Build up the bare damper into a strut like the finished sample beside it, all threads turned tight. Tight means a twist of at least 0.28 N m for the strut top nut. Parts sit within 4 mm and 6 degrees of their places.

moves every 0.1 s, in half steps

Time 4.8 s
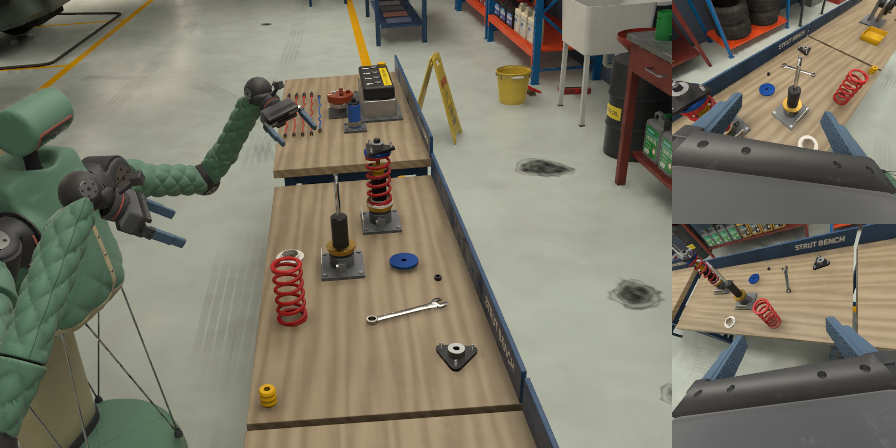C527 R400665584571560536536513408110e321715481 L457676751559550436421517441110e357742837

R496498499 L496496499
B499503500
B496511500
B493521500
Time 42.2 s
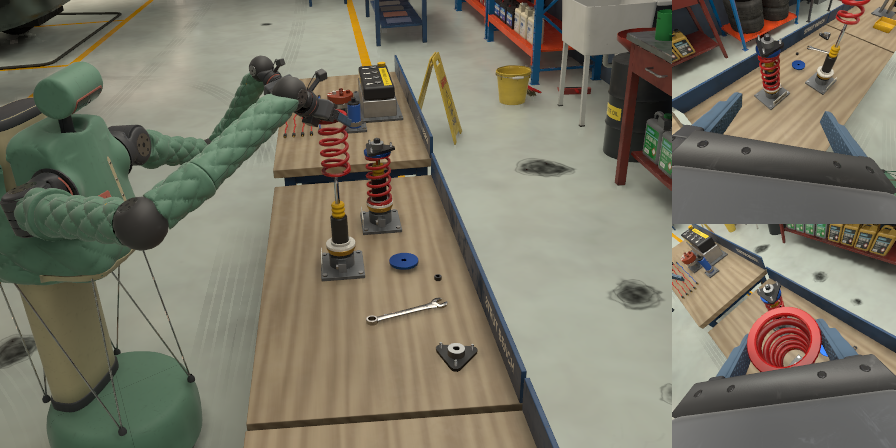C527 R486652711548557566581500441084e376661588 L453676822559550437422517440110e353742906

hold
R497508497
R495524497500500500500
R495552495500500502500
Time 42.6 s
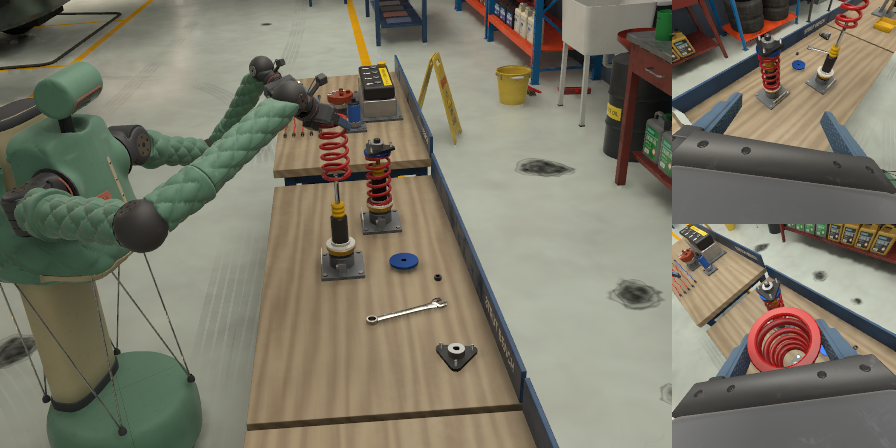C527 R486657711548558566581500441084e376662587 L453676822559550437422516440110e353742906

R493572494500500502500
R495586497
R494594499e505552495
R496596499e505548497
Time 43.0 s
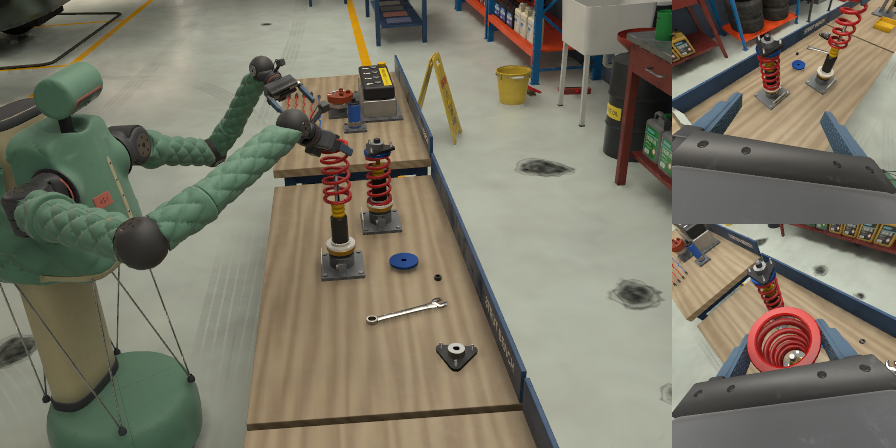C527 R485677711548558566581500441084e375671584 L453676822559550437422516440110e353742906

R495598497
R495596497
R495592497
R497582497
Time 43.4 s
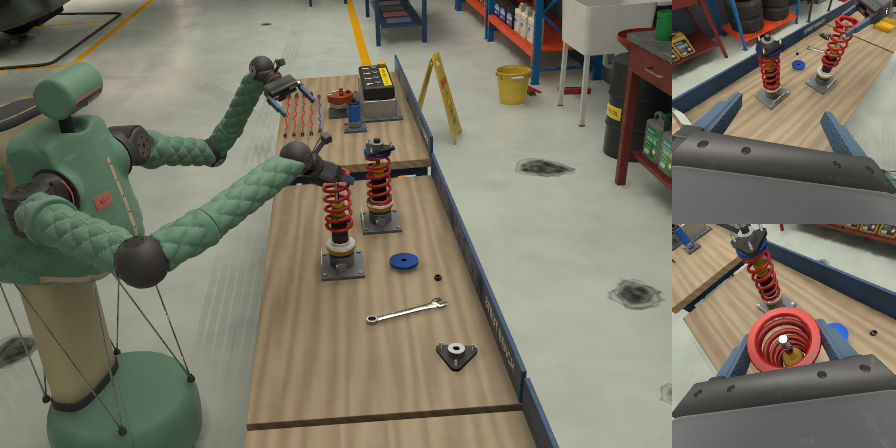C527 R485698710548558566581500441084e374682582 L453676822559550437422516440110e353742907

R497568497
R494548499
R494528499
R495516497
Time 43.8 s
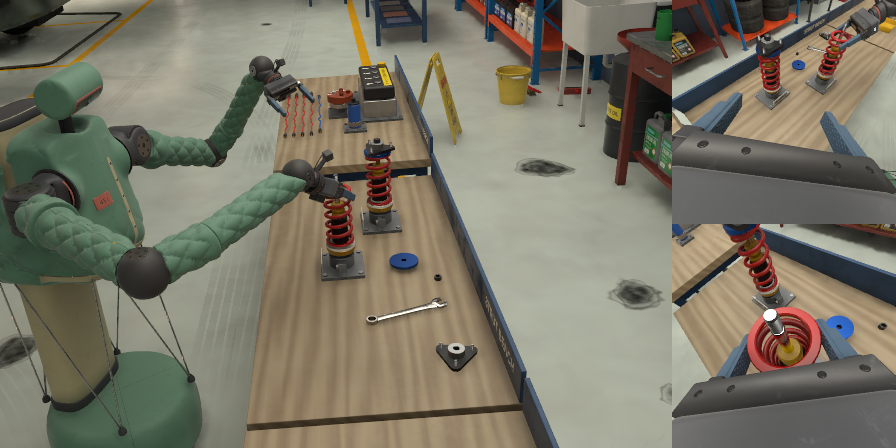C527 R485709711548558566581500441084e374688581 L453676822559550437422516440110e353742906

R497510497e505506505
R497504497500500500500e507504508
hold
hold
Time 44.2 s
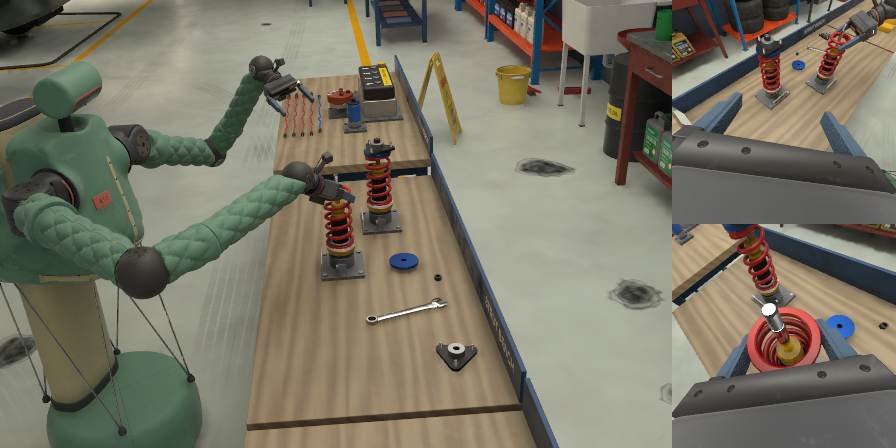C527 R485710711548558566581500441084e374688581 L453676822559550437422516440110e353742906

hold
R497494497500500500500
hold
hold
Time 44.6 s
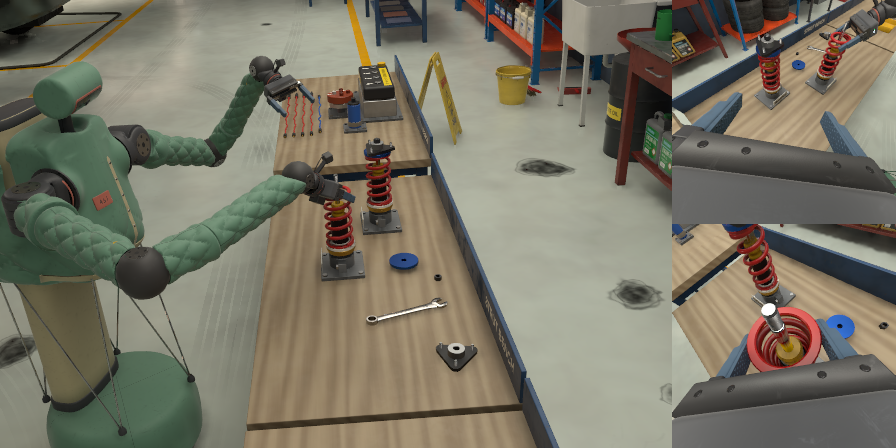C527 R485710711548558566581500441084e374689581 L453676822559550437422516440110e353742906

hold
R497492497
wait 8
R496496499500500500518
hold
hold
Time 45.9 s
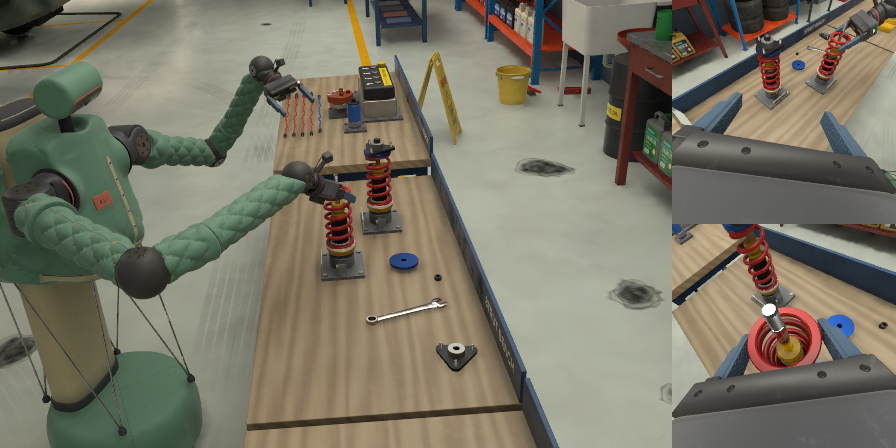C527 R485709710548558566581500441100e374688581 L453676822559550437422516440110e353742906

hold
hold
hold
R495498495
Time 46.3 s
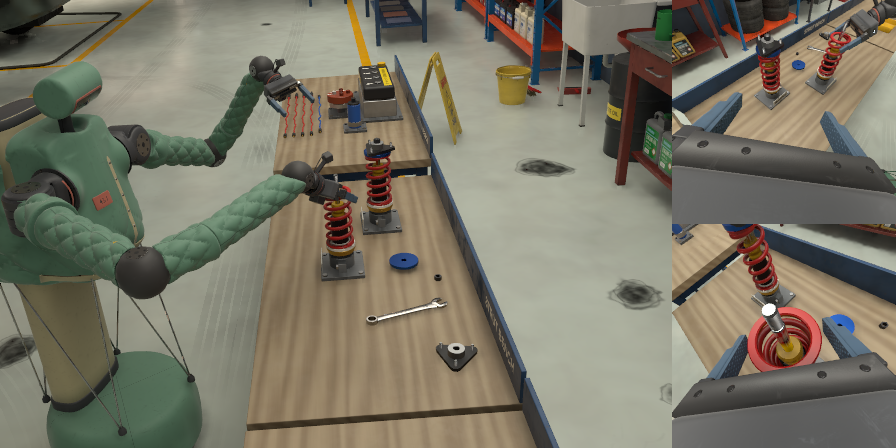C527 R485710710548559566581500441102e374688581 L453676822559550437422516440110e353742906

R490494488
R481482475
R468462456
R457448442
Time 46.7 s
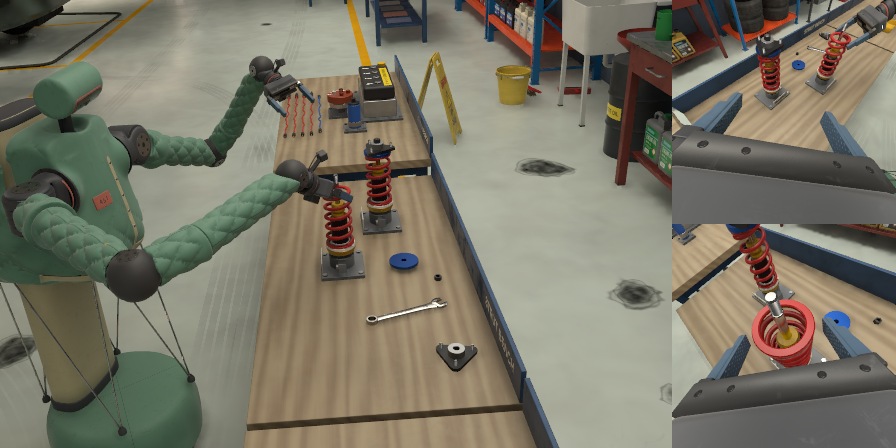C527 R481705704548558566581500441102e370687577 L453676822559550437422516440110e353742906

R451440430
R462452430
R486476432500498500500
R515508438500496500500e486522487
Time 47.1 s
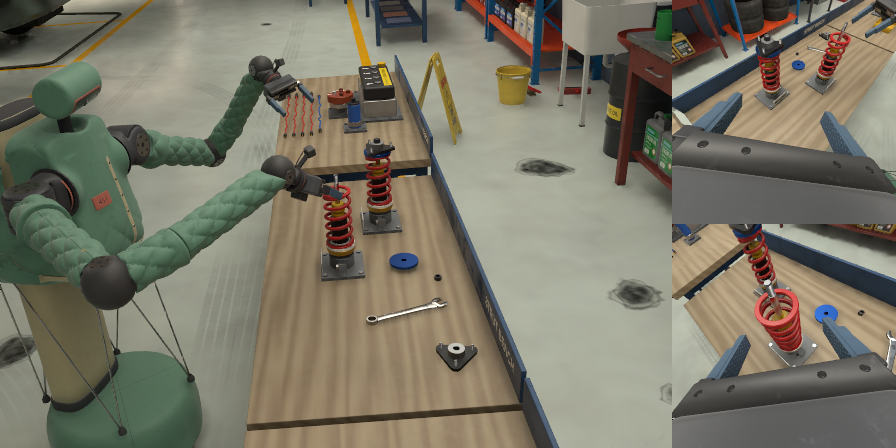C527 R475698690547558566581500442102e360686568 L453676822559550437422516440110e353742906

R543536444502496500500e503534503
R560554447502496500500
R566562449502494498500
R565560455
